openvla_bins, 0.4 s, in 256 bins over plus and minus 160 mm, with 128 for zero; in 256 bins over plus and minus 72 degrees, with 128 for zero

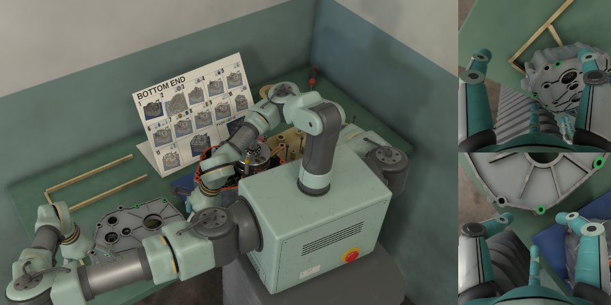R -95 202 1520, -27 68 68, 49 -51 71, 78, tips 0 -47 147, 41 24 147, -40 24 146. L -379 289 1434, 15 54 82, -38 -74 56, 142, tips 0 82 147, 71 -41 147, -71 -41 147. Base. Camera 1295, 0 -71 -70

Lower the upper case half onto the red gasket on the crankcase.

129 128 128 128 128 128 140 128 128 128 128 128 128 128 128 128 128 128 128 128 128 128 255 128 128 128 128 128 128 128 128 128 128 128 128
